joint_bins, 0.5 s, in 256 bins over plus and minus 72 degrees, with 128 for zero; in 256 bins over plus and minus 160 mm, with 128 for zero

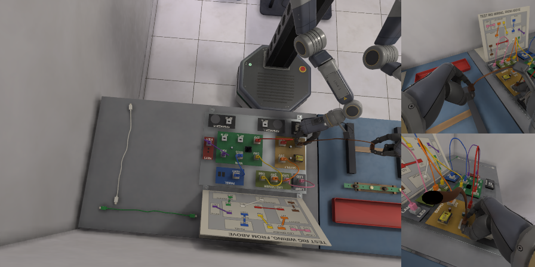R joints -38 48 4 31 -52 -90 140, 593 -35 50, 45 -10 -89, -2 -99 10, 11, tips 17 29 124, 16 65 126, 6 45 63, -10 43 56, -22 42 51. L joints 1 41 24 72 25 -86 -13, 619 195 181, -4 -53 -85, -100 8 0, 8, tips 15 -31 125, 16 -62 126, 7 -45 63, -10 -43 56, -22 -42 51. Torso joints 649. Base. Camera 884 -447 1206, -24 -2 -97, -10 100 1

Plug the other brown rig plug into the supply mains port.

129 124 125 165 128 113 93 61 127 122 128 128 133 128 128 127 136 128 126 133 129 126 133 127 127 128 130 127 129 130 0 128 128 128 128 128 128 128 128 128 128 128 128 128 128 128 128 128 128 128
